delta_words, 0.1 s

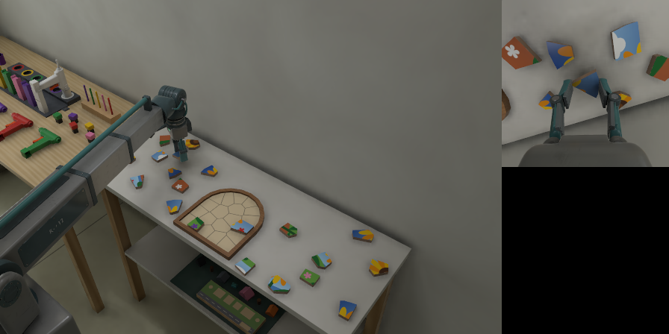R -264 1069 1290, 0 100 0, -45 0 89, 45. Base. Camera 1116, -1 66 75, 100 2 0

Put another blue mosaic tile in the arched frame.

R right 7 up 6 near 9 close 4
